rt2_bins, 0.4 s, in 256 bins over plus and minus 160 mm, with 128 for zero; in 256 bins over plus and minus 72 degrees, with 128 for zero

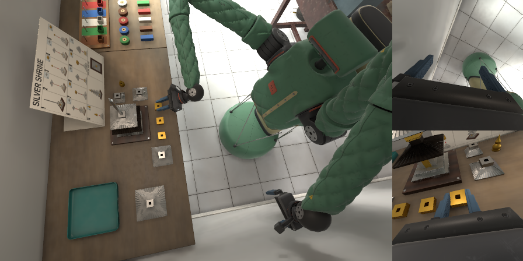R 731 -188 23, 86 -20 -47, -22 -98 0, 35. L 440 455 131, 0 0 -100, 0 -100 0, 110. Base. Camera 772 230 880, -19 -25 -95, -92 38 9

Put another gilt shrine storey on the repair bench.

0 128 128 126 128 128 128 131 128 128 128 128 128 128 0 128 128 128
